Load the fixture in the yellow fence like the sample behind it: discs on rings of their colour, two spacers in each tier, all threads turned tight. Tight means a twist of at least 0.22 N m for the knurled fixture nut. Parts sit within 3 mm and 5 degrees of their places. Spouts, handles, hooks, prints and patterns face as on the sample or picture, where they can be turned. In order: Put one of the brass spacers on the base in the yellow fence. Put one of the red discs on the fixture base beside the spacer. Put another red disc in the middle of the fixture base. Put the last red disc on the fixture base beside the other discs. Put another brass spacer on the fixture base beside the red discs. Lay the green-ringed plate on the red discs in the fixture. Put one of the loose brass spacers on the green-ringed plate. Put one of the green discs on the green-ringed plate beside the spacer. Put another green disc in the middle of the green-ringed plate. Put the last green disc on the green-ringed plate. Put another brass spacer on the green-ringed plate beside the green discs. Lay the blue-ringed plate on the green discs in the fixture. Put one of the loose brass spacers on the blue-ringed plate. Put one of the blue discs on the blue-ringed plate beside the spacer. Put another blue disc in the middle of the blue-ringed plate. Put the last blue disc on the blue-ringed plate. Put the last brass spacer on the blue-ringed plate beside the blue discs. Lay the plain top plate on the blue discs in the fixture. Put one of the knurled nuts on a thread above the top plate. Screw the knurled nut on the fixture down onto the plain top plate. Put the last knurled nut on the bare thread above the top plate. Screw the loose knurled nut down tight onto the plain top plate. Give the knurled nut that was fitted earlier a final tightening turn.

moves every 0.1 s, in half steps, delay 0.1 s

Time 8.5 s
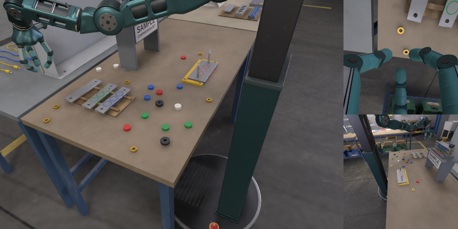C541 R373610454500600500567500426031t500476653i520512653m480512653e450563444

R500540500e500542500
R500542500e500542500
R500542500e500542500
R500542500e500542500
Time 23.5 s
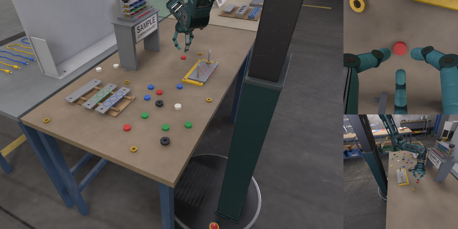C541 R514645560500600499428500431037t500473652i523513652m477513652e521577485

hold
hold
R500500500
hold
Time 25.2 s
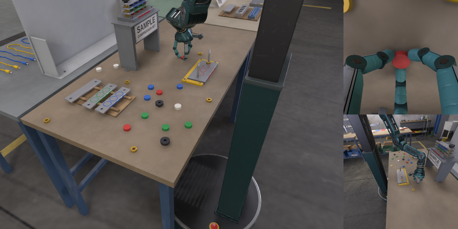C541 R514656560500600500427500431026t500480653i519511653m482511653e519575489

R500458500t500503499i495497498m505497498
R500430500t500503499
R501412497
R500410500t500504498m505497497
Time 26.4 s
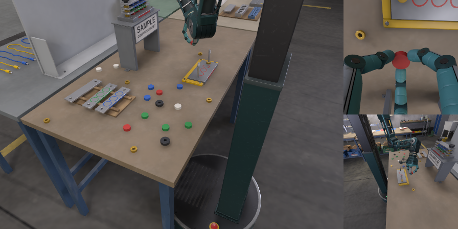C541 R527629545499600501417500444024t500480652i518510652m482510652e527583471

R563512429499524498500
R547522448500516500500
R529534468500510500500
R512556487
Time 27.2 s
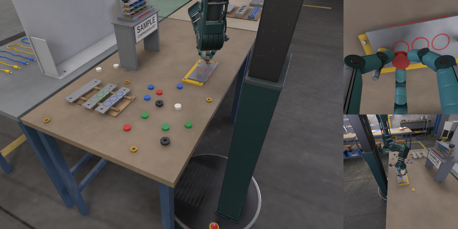C541 R542644529500600500408500461024t500480652i518510652m482510652e532586456

R500508500
hold
R500500500
hold
R500504500
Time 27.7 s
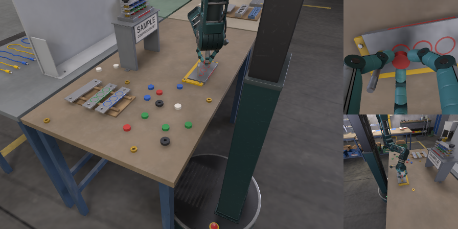C541 R542648529500600500408500460024t500480652i518510652m482510652e532586456

R502508499
R502514499
R502518499
R500518500
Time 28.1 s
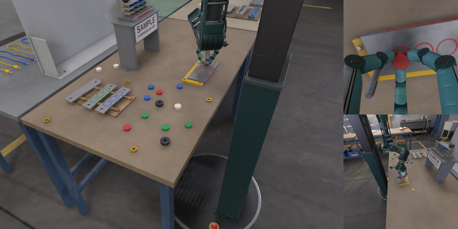C541 R542650529500600500408500460024t500480652i518510652m482510652e532586456

R500512500t500503499i495497498m505497498
Rt500501499i498499499m502499499
R500500500500498500500t500499500i501500500m499500500
Rt500499500i501501500m499501500
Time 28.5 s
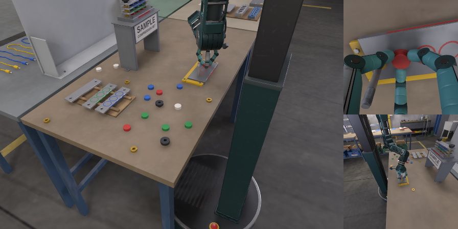C541 R542652529500600500408500460026t500479652i518511652m482511652e532586456

Rt500498500i502501500m498501500
Rt500497500i502501500m498501500
Rt500497500i503502500m497502500
Rt500497500
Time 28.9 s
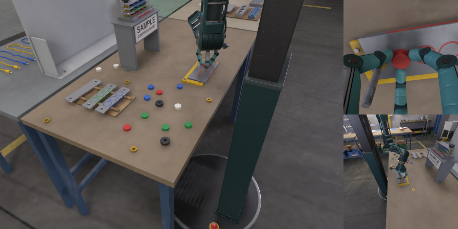C541 R542652529500600500409500460031t500477652i521512653m480512652e532586456

R500498500
R500480500
R497460497t500499500
R487440488500496500500
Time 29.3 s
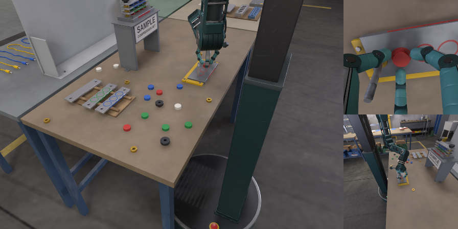C541 R542649529500600500408500460035t500474652i523513653m478513653e532586456

R472432476498492501500m499500500
R452436458498484501500
R436446443500480500500
R426460432500478500500
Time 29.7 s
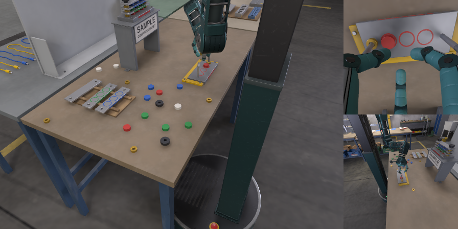C541 R535636523500600500412500453036t500474652i523513653m477513653e532586451

R420472429498476501500
R420484427498474501500
R418490428498474501500
R418498428499476503500
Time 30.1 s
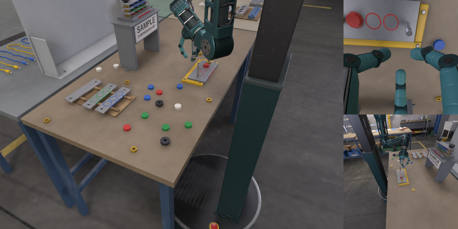C541 R519631508501600500421501438036t500474652i523513653m477513653e536586442

R418504428499476503500
R417510426498474501500
R418516428498474501500
R418524428498476501500
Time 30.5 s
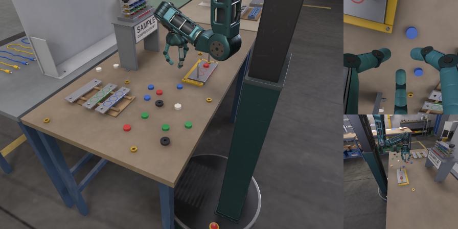C541 R502631493501600500434501425036t500474652i523513653m477513653e541586440

R419534432499476503500
R428548437499478503500
R440558448498482501500
R460556466498488501500
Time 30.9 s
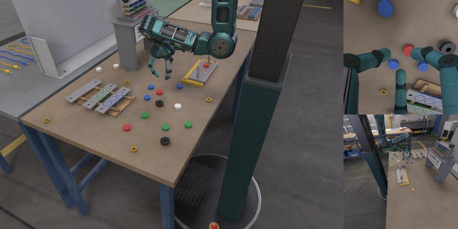C541 R487639480501600501446501416036t500474652i523513653m477513653e541586445

R479546482
R493526494
hold
hold
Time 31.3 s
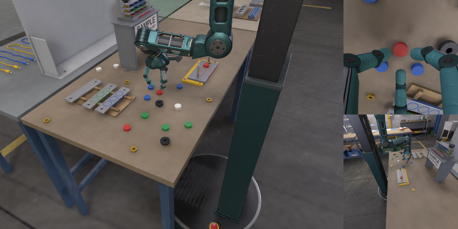C541 R483647476501600500450500414036t500474652i523513653m477513653e538586446

R500500500
R500504500
R500514500
R501524502
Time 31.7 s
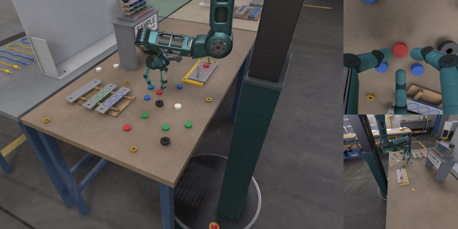C541 R483647476500600500450500414036t500474652i523513653m477513653e538586446

R501534502
R500538500t500502500i497498500m503498500
R500532500t500504500i495497500m505497500
R500522500t500504500
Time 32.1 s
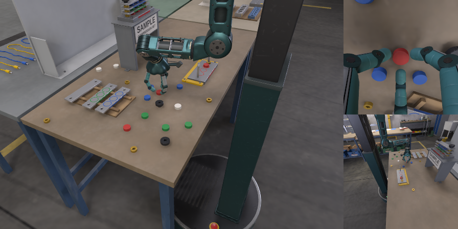C541 R483654476500600500450500414034t500475652i522512653m478513653e538586446

R500512500t500504500i495497500m505497500
Rt500504500i495497500m505497500
Rt500504501i500500499m500500499
Rt500502499i495497498m504497498
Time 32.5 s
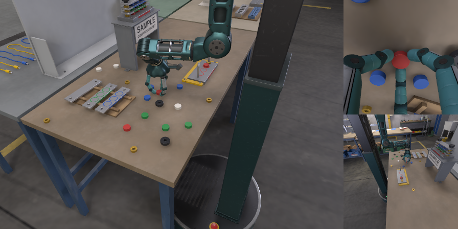C541 R483656476500600500450500414026t500479653i518510653m482511653e537586446

R502498499t500505497i492495495m508495495
R502482499m509495496
R500462500i492496497m508496497
R501444502
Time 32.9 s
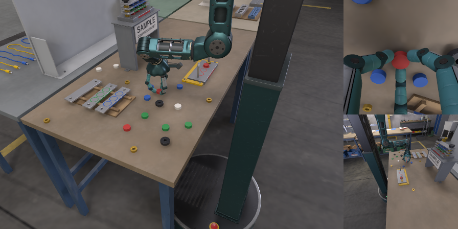C541 R483654476500600500450500414024t500479652i517510652m482510652e538586446

R502438506
R510448526500508500500
R518462549500514500500
R532474574500522500500
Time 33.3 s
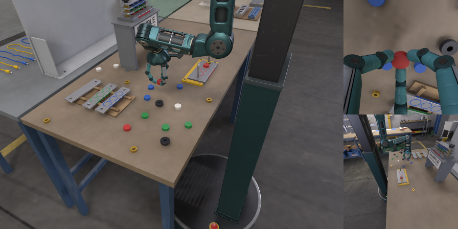C541 R485643480500600500447500415024t500479652i517510653m482510652e538586446

R545480586500526500500
R559484589502528499500
R568486586502528499500
R574490579502528499500
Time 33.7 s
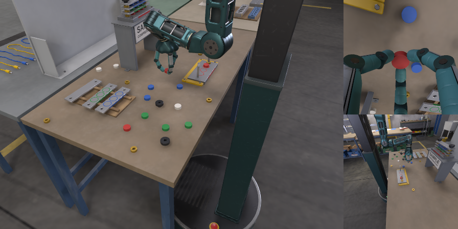C541 R494639497500600500432499426024t500479652i517510653m482510652e536586445

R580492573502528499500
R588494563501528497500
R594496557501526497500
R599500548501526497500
